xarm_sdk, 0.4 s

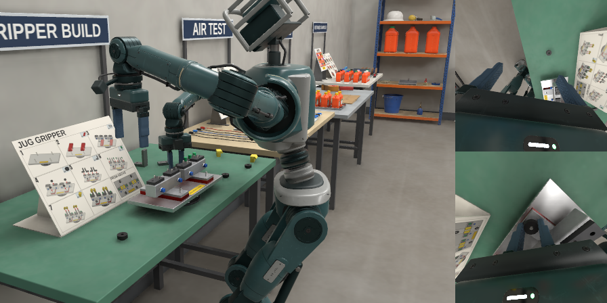R 373 -122 79, -2 1 -100, -87 -50 1, 28. L 381 383 316, 0 0 -100, 71 -71 0, 110. Base. Camera 65 1425 578, 7 -96 -27, -100 -8 0
right.set_servo_cartesian([372.7, -121.8, 79.3, 179.5, 1.0, -60.3])
right.set_gripper_position(214)
left.set_servo_cartesian([381.3, 382.7, 315.8, 179.8, 0.1, 45.0])
left.set_gripper_position(850)
base.move(0.0, 0.0, 0.0)

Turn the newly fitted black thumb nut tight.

right.set_servo_cartesian([372.7, -121.8, 79.3, 179.4, 0.5, -80.8])
right.set_gripper_position(0)
left.set_servo_cartesian([381.2, 382.8, 315.8, 179.8, 0.1, 45.0])
